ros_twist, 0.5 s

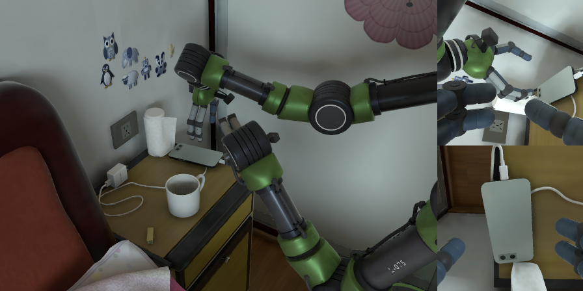R 752 -77 116, 4 2 -100, -13 99 2, 82, tips 0 -50 145, 12 48 146, -12 49 147. L 602 30 206, 69 -69 -20, -34 -7 -94, 23, tips 0 21 130, 12 -19 131, -12 -19 131. Camera 128 825 827, 44 -69 -58, -84 -54 -1

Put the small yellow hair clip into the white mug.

right_twist: {linear: {x: 0.000, y: 0.001, z: 0.037}, angular: {x: 0.00, y: 0.00, z: 0.00}}
right_gripper: {position: 0.082}
right_thumb: {thumb_x: 0.000, thumb_y: 0.000, thumb_z: 0.000}
right_index: {index_x: 0.000, index_y: 0.000, index_z: 0.000}
right_middle: {middle_x: 0.000, middle_y: 0.000, middle_z: 0.000}
left_twist: {linear: {x: -0.001, y: 0.001, z: 0.037}, angular: {x: 0.00, y: 0.00, z: 0.00}}
left_gripper: {position: 0.023}
left_thumb: {thumb_x: 0.000, thumb_y: 0.000, thumb_z: 0.000}
left_index: {index_x: 0.000, index_y: 0.000, index_z: 0.000}
left_middle: {middle_x: 0.000, middle_y: 0.000, middle_z: 0.000}
